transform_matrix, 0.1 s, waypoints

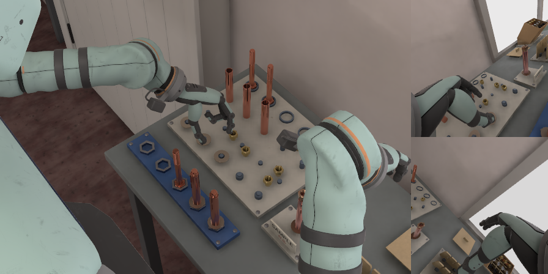R 448 -130 269, 0 0 -100, 100 0 0, 81, tips 13 -10 103, 18 89 104, 3 90 105. L 438 202 85, -5 -41 -91, -96 27 -7, 25, tips 13 -13 105, 13 -65 105, 5 -37 62. Base. Camera 2 -404 998, 35 52 -78, 80 -61 -4
right matrix: 0.001 1.000 -0.003 0.448 1.000 -0.001 -0.002 -0.130 -0.002 -0.003 -1.000 0.269; gripper: 0.081; thumb: 0.013 -0.010 0.103; index: 0.018 0.089 0.104; middle: 0.003 0.090 0.105
left matrix: -0.276 -0.960 -0.055 0.438 -0.870 0.274 -0.409 0.202 0.408 -0.065 -0.911 0.085; gripper: 0.025; thumb: 0.013 -0.013 0.105; index: 0.013 -0.065 0.105; middle: 0.005 -0.037 0.062
base: 0.000 0.000 0.000

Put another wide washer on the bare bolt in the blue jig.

right matrix: 0.001 1.000 -0.002 0.448 1.000 -0.001 -0.001 -0.130 -0.001 -0.002 -1.000 0.269
left matrix: -0.148 -0.989 -0.029 0.449 -0.855 0.142 -0.499 0.202 0.497 -0.049 -0.866 0.034; gripper: 0.024; thumb: 0.012 -0.014 0.105
base: 0.000 -0.001 0.000
